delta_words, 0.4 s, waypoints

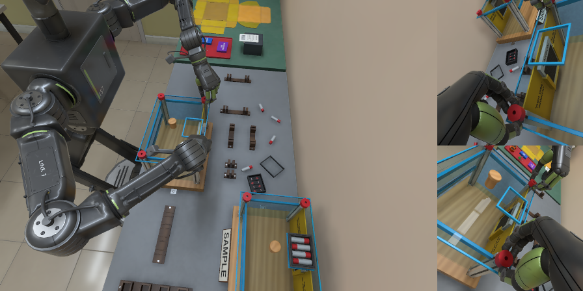R -63 679 395, 0 100 0, 9 0 100, 19, tips 14 28 124, 24 64 125, 6 60 125, -10 40 64, -21 39 58. L -35 679 673, -1 100 1, -60 -1 80, 19, tips 15 -28 124, 24 -64 126, 6 -59 124, -10 -40 63, -21 -39 57. Base. Camera 892, 2 83 55, 100 -3 0

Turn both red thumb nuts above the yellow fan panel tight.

R left 1 cw 41 close 16t503520494i499492497m500490496r500500496l501501496 L left 1 down 1 near 1 cw 37 close 15t501482495i498516495m500508497r500500496l500500497 B500500500
